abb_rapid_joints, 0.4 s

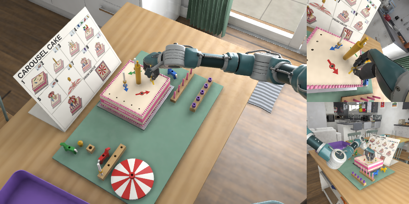R joints 1 50 13 88 19 -76 52, 458 -588 116, 0 -1 -100, 49 -87 1, 5, tips 15 37 124, 24 55 125, 6 59 125, -10 43 56, -22 42 51. Torso joints 785. Base. Camera 595 235 1143, -10 -56 -82, -99 17 0
MoveAbsJ [0.6,50.1,13.2,88.4,19.3,-75.8,52.4], vmax, fine, tool0;
g_MoveTo 5.2;
Set_thumb [15.1,36.8,124.2];
Set_index [24.0,55.4,125.4];
Set_middle [6.3,58.5,124.9];
Set_ring [-9.8,43.3,55.6];
Set_little [-22.0,42.1,50.7];
Set_torso [785.3];
Set_base [0.0,0.0,0.0];

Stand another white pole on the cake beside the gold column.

MoveAbsJ [0.6,49.8,12.9,88.0,19.1,-75.3,52.4], vmax, fine, tool0;
g_MoveTo 0.0;
Set_thumb [16.2,46.5,121.0];
Set_index [22.9,51.4,123.6];
Set_middle [5.9,53.1,123.1];
Set_ring [-9.9,42.9,55.6];
Set_little [-21.3,41.3,51.4];
Set_base [0.0,0.1,0.0];
